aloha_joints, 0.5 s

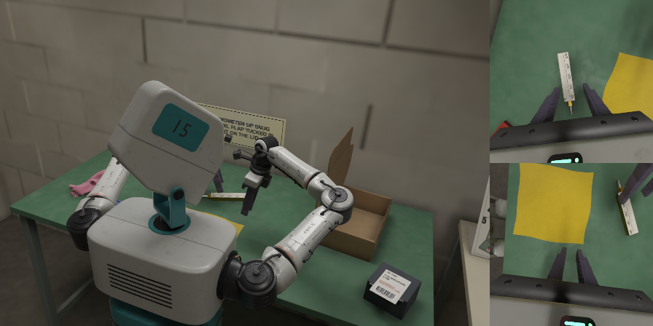R joints 108 26 -90 88 -69 88 -25, 477 -54 108, 1 21 -98, 100 -4 0, 25. L joints 103 20 -94 52 -72 84 -33, 633 121 75, 11 -24 -96, -91 -41 0, 59. Torso joints 215. Camera -617 -439 901, 83 31 -47, 37 -93 5
[1.790, 0.341, -1.646, 0.901, -1.260, 1.468, -0.582, 0.46, 1.889, 0.459, -1.562, 1.535, -1.206, 1.539, -0.428, 0.19, 0.215]

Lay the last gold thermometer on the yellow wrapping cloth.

[1.750, 0.202, -1.645, 0.677, -1.265, 1.464, -0.667, 0.46, 1.885, 0.482, -1.558, 1.546, -1.200, 1.545, -0.444, 0.19, 0.215]
